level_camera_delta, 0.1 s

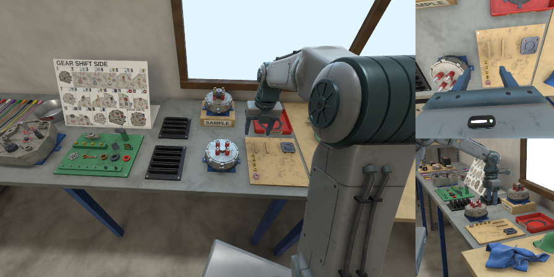R 185 485 500, 0 100 0, 100 0 -5, 67. Base. Head 21 46. Camera 617, 0 72 69, 100 0 0

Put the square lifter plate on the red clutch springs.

R555500507500500500500 B500500500 E499500
